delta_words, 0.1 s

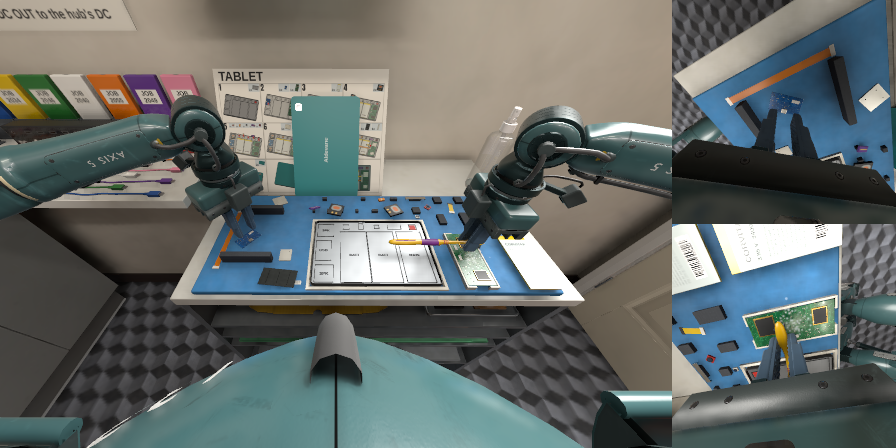R 257 334 278, -4 100 2, 0 2 -100, 12. L -189 335 317, 1 100 0, 63 -1 78, 20. Base. Head 0 46. Camera 389, 0 72 70, 100 0 0

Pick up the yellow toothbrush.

R down 4 near 1 close 5 L right 0 B500500500
